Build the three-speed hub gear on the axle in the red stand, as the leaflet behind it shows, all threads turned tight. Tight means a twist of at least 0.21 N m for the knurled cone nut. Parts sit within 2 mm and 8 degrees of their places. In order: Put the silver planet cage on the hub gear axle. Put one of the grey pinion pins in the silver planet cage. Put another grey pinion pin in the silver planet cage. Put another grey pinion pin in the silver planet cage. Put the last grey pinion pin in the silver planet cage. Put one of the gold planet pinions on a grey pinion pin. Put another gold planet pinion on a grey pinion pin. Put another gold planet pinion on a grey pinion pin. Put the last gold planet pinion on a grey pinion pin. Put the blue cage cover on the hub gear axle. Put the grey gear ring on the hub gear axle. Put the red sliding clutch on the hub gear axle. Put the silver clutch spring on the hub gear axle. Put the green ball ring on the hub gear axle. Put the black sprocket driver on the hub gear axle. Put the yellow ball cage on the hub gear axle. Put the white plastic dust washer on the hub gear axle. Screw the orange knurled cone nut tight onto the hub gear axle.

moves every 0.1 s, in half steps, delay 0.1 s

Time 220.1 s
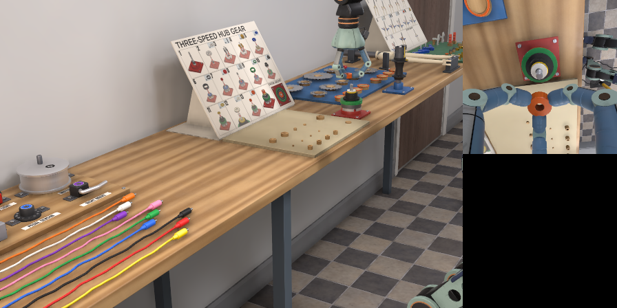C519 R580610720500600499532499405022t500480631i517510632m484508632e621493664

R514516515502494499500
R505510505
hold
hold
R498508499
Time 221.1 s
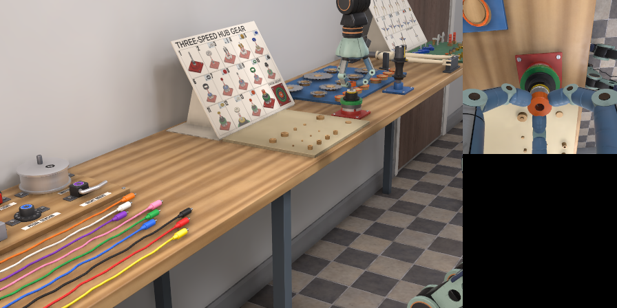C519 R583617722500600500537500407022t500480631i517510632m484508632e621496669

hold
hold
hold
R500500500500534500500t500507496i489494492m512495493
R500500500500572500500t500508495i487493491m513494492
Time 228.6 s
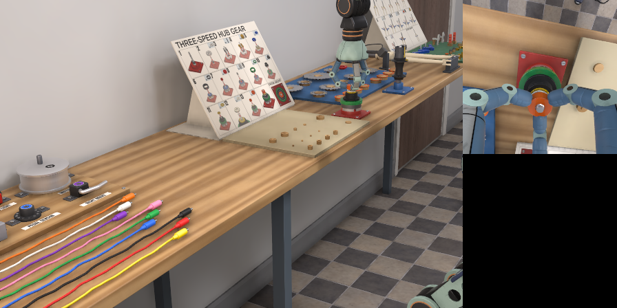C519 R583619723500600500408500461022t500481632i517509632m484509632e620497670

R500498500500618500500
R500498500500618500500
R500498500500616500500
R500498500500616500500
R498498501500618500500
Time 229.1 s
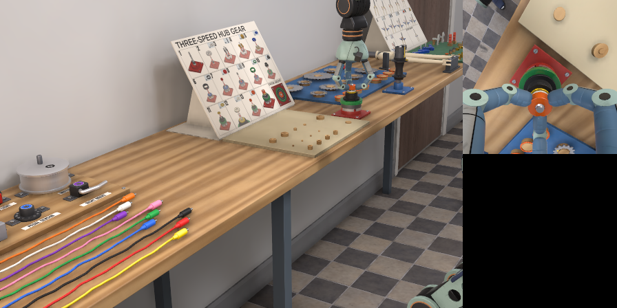C519 R583619723501600500417501556022t500481632i517509632m484509632e620497670

R498498501500618500500
R500498500500618500500
R500498500502616499500
R500498500502618499500
R500498500500618500500
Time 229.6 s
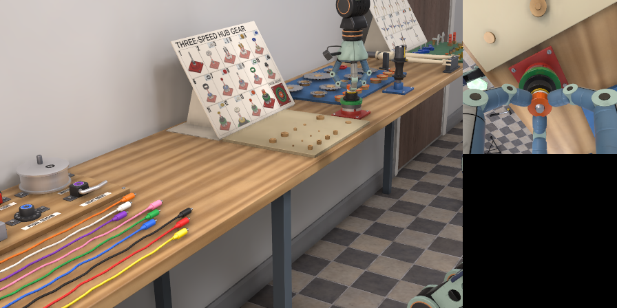C519 R583619723501600500526500597022t500481632i516510632m483509632e620497670

R498498501500616500500
R498498501500616500500
R500498500502618499500
R500498500502616499500
R500498500500618500500
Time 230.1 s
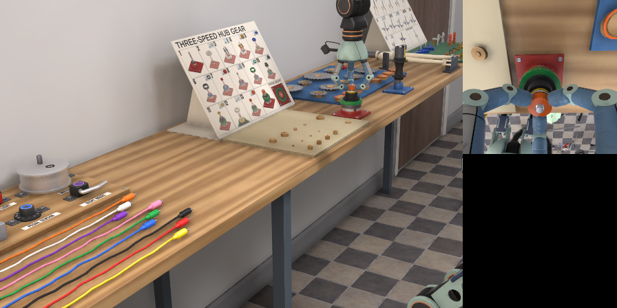C519 R583619723500600500595500530022t500481632i516510632m483509632e620497670

R500498500500616500500
R500498500500614500500
R500498500500590500500
R500498500500558500500
R500498500500532500500
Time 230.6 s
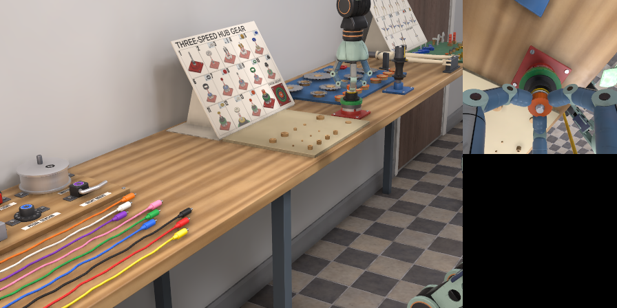C519 R583619723500600500579500438022t500481632i516510632m484509632e620497670

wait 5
R500496500
hold
hold
Rt500505497i493496496m507496496
R500496500500494500500t500499500i499500500m501500500
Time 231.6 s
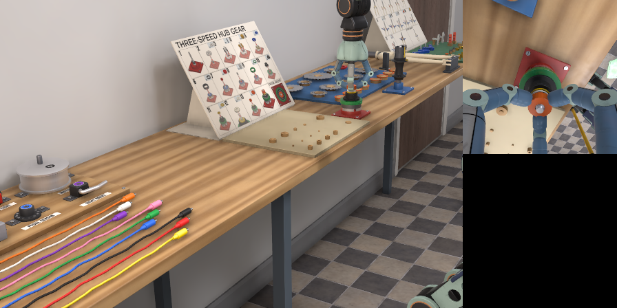C519 R583619723500600500573500432022t500481632i516510632m483509632e620497670

R500496500500464500500t500498500i502501500m498501500
R500498500500432500500t500497500i503501500m498502500
R500500500500408500500
R500502500500392500500
R500500500500384500500m499500500
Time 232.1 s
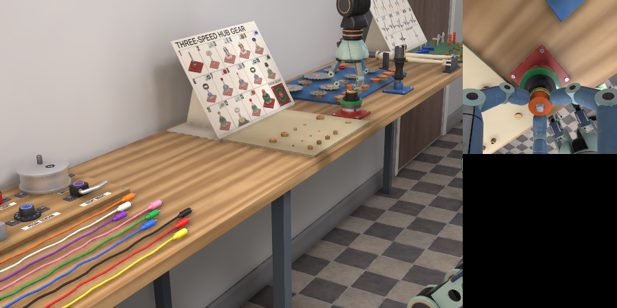C519 R583619723500600500598500482028t500478632i519511632m481511633e620497670

R500500500500382500500t500499500m499500500
R500500500500384500500
R500500500500382500500
R500500500500384500500
R500500500500382500500
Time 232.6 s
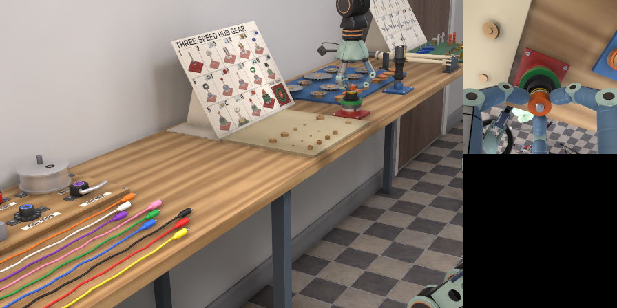C519 R583619723500600500550500586030t500477632i520511632m480511633e620497670

R500500500500382500500
R500500500500382500500
R500500500500384500500
R500500500500382500500
R500500500500382500500
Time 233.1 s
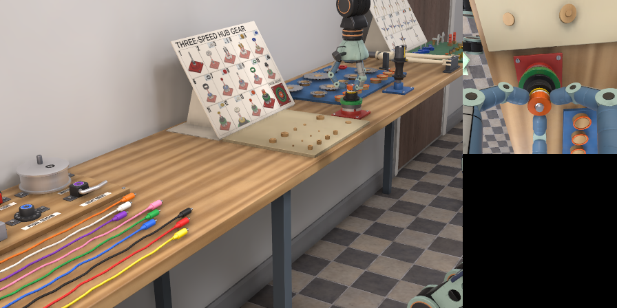C519 R583619723500600500453500588030t500477632i520511632m480511633e620497670

R500500500500384500500
R500500500500384500500
R500500500500382500500
R500500500500382500500
R500500500500382500500
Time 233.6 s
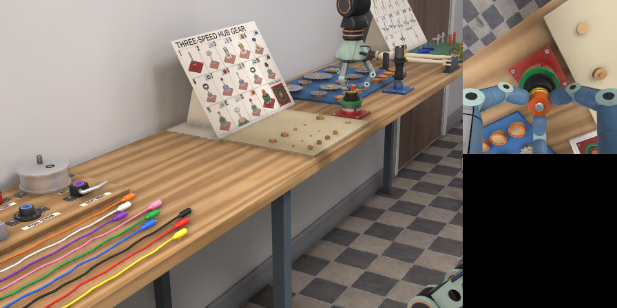C519 R583619723500600500400500497030t500477632i520511632m480511633e620497670

R500500500500384500500
R500500500500382500500
R500500500502382499500
R500500500502384499500
R500500500500382500500
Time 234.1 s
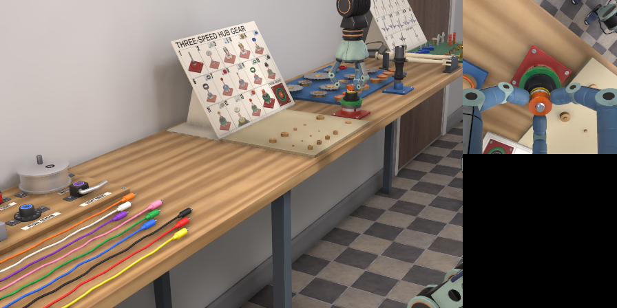C519 R583619723500600500459500409030t500477632i520511632m480511633e620497670

R500500500500388500500t500505501i496498501m505498500
R500500500500412500500
R500500500500440500500t500505500i496498500m505497500
R500500500500470500500t500501498i497498497m503498497
R500500500500498500500t500505496i492494494m508496494
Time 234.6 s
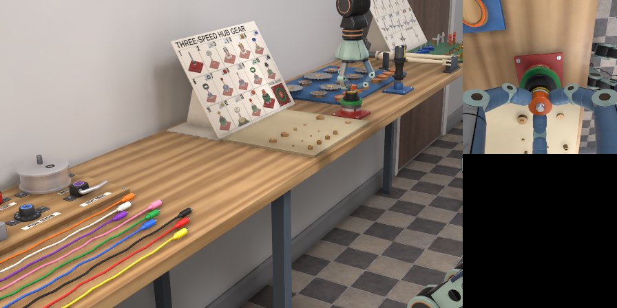C519 R583619723500600500539499408024t500480633i517511633m483509633e620497670

R500500500500534500500t500509494i487491490m513493490
R500500500500568500500t500510494i486491490m514493490
R500498500500594500500
R500498500500608500500
R500498500500616500500
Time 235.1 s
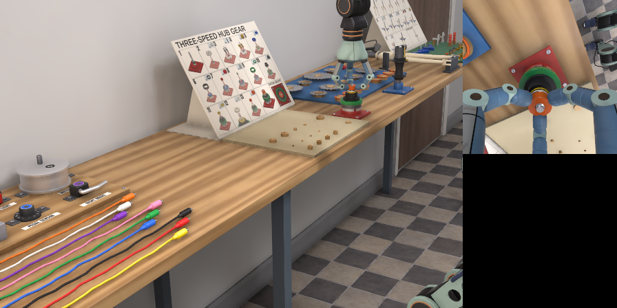C519 R583619723500600500473500404022t500481632i517509632m484509632e620497670

R500498500500620500500
R500498500500618500500
R500498500500616500500
R500498500500616500500
R500498500500616500500
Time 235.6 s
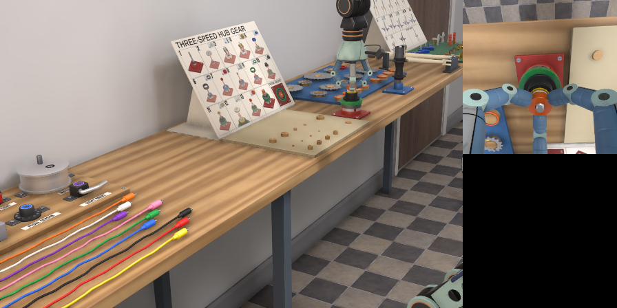C519 R583619723500600500402500483022t500481632i517509632m484509632e620497670

R500498500500616500500
R500498500500618500500
R500498500500620500500
R498498501500618500500
R498498501501616502500
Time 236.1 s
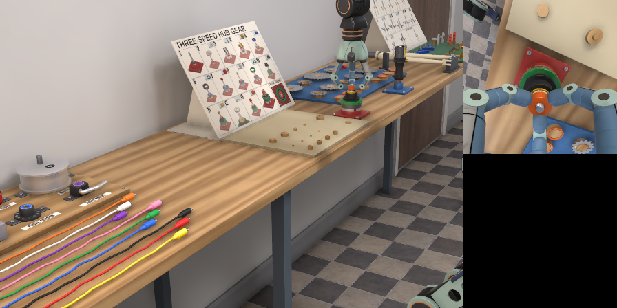C519 R583619723501600499433501574022t500481632i517509632m484509632e620497670

R500498500501616502500
R500498500500618500500
R498498501500618500500
R498498501500618500500
R498498501500618500500
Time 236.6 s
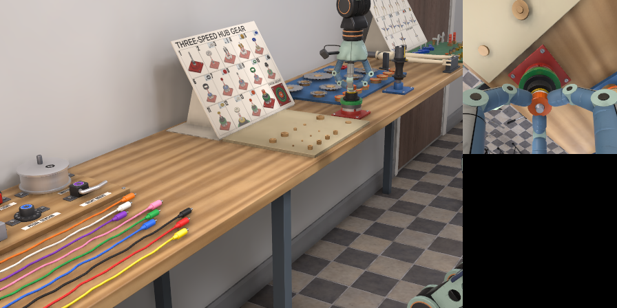C519 R583619723500600499536501593022t500481632i516510632m483509632e620497670

R498498501500618500500
R500498500500616500500
R500498500500616500500
R498498501499616498500
R498498501499618498500
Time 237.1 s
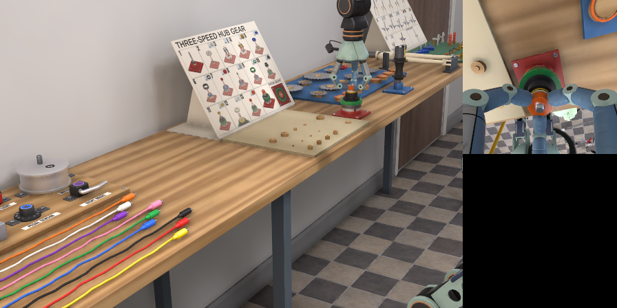C519 R583619723500600499600500509022t500481632i516510632m484509632e620497670

R498498501500614500500
R500498500500588500500
R500498500500558500500
R500498500500532500500
hold
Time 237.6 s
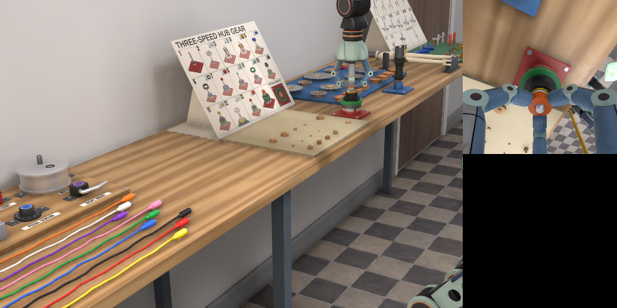C519 R583619723500600499574500432022t500481632i516510632m484509632e620497670

hold
Rt500507496i490493493m510495494
R500498500500492500500t500502499i496498498m504498498
R500498500500464500500t500499500i501500500m499500500
R500498500500432500500t500497500i503501500m498502500
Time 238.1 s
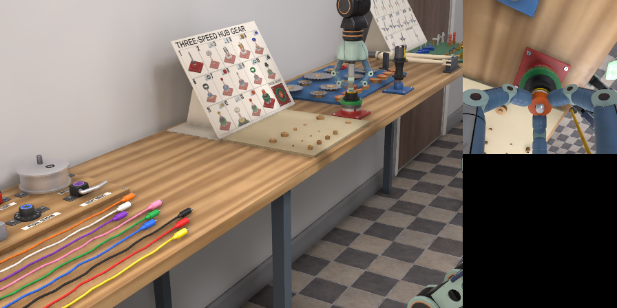C519 R583619723500600500577500436023t500481632i517510633m483509632e620497670

R498500501500406500500t500497500i503501500m498502500
R500500500500392500500
R500500500500386500500
R500500500500384500500
R500502500500384500500
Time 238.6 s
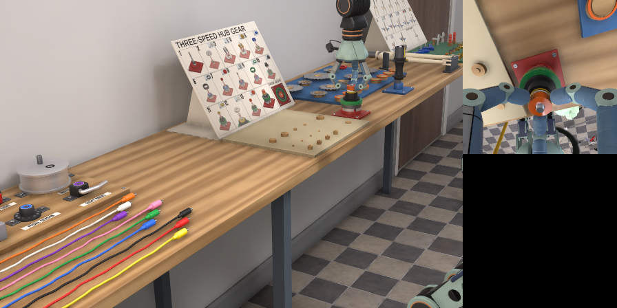C519 R583619723500600500597500526029t500477632i520511633m480511633e620497670

R500500500500380500500
R500500500500382500500t500499500m499500500
R500500500500382500500
R500500500500382500500
R500500500500384500500
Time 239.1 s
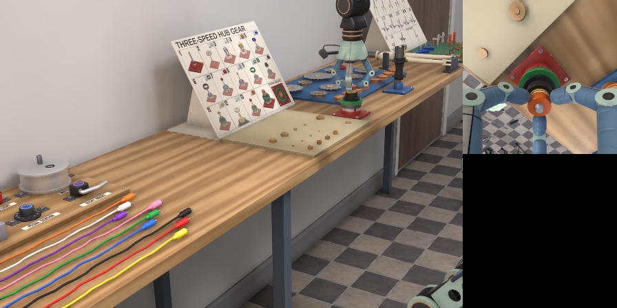C519 R583619723500600500518500598030t500477632i520511633m480511633e620497670

R500500500500384500500
R500500500500382500500
R500500500500382500500
R500500500500382500500m500501500
R500500500500382500500
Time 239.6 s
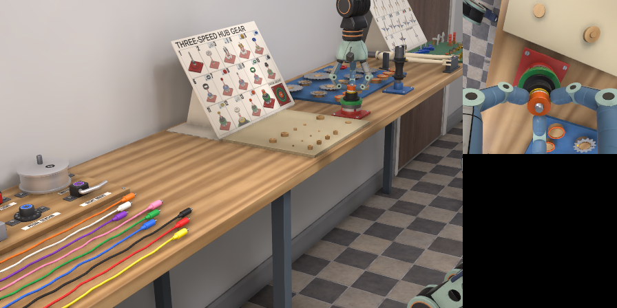C519 R583619723500600500420500560030t500477632i520511633m480511633e620497670

R500500500499382498500
R500500500499382498500
R500500500500382500500
R500500500500384500500
R500500500500384500500
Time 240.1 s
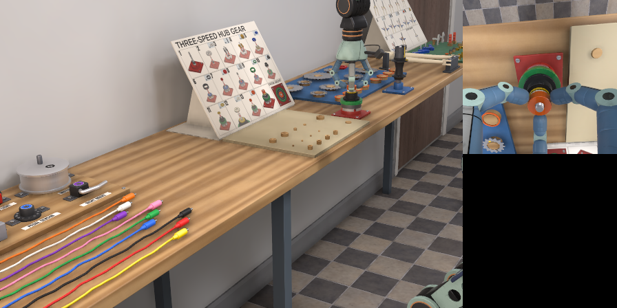C519 R583619723500600500417500444030t500476632i520511633m480512633e620497670

R500500500500384500500
R500500500500384500500
R500500500500382500500
R500500500500386500500t500505500i495497500m504497500
R500500500500412500500
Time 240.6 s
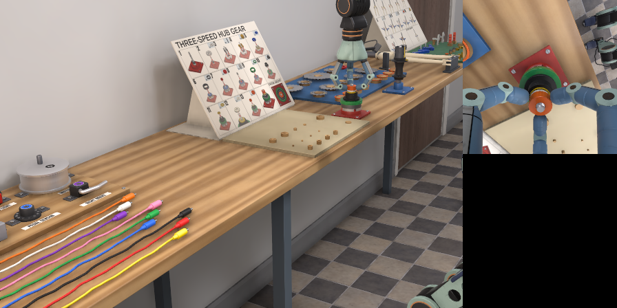C519 R583619723500600500502500400030t500477632i520511633m480512633e620497670

R500500500500442500500t500504500i498499500m504497500
R500500500500470500500t500499500i498498499m501500499
R500500500500498500500t500503498i493495495m507497496
R500500500500534500500t500507496i489493492m511495493
R500500500500568500500t500507496i489493492
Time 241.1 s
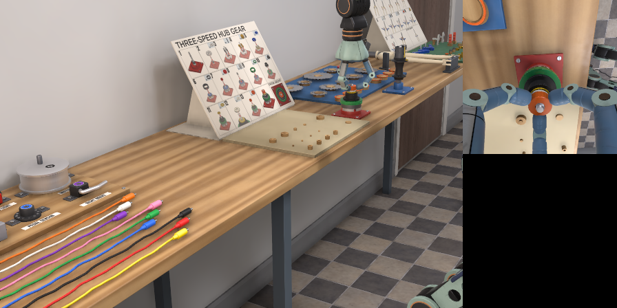C519 R583619723501600500534499406023t500480632i517510633m483510632e620497670

R500500500500594500500i489494493
R500498500500610500500m509494494
R500498500500616500500t500507496i487493492m511493493
R500500500500618500500t500508494i486492490m512493491
R500498500500616500500t500509494m513493491
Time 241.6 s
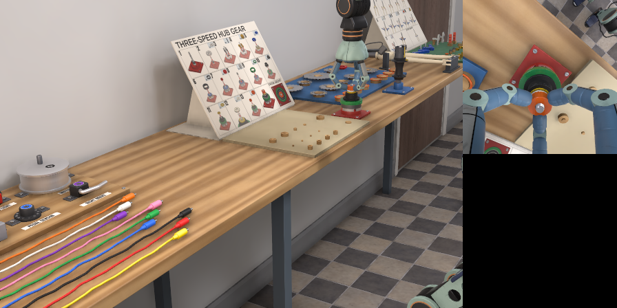C519 R583619723500600500442500418022t500481632i517509633m484509632e620497670

R500498500500616500500i486492490
R500498500500618500500
R500498500500616500500
R500498500500616500500
R500498500500616500500
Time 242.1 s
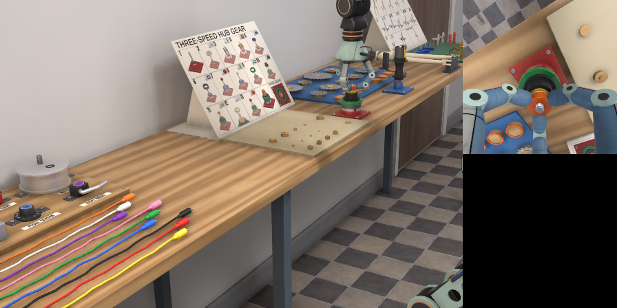C519 R583619723500600500401500516022t500481632i517509632m484509632e620497670

R500498500500618500500
R500498500500618500500
R500498500500616500500
R500498500500616500500
R500498500500616500500
